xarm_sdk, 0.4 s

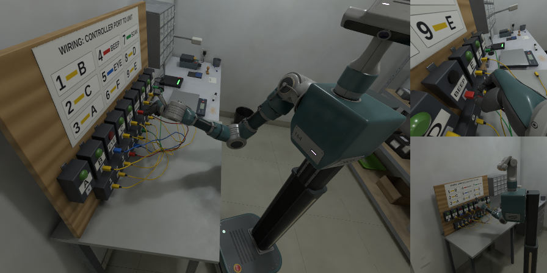R 568 -470 999, 72 -31 -62, -39 -92 0, 0, tips 13 39 123, 16 54 125, 7 45 63, -10 43 56, -22 42 51. Base. Camera 611 337 1562, -32 -69 -65, -94 30 15
arm.set_servo_cartesian([568.2, -469.9, 998.8, 179.9, -51.9, -22.8])
arm.set_gripper_position(0)
arm.move_thumb(13.4, 38.8, 123.3)
arm.move_index(16.3, 54.3, 125.1)
arm.move_middle(6.9, 44.9, 62.9)
arm.move_ring(-9.9, 43.3, 56.3)
arm.move_little(-22.2, 41.6, 50.8)
base.move(0.0, 0.0, 0.0)

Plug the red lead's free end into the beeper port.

arm.set_servo_cartesian([568.1, -470.3, 998.4, 180.0, -52.0, -22.9])
arm.set_gripper_position(136)
arm.move_thumb(14.8, 24.0, 124.3)
arm.move_index(14.2, 69.7, 124.8)
arm.move_middle(6.7, 43.8, 69.6)
arm.move_ring(-9.9, 41.3, 62.3)
arm.move_little(-21.7, 39.3, 56.9)
base.move(0.6, -0.2, 0.1)
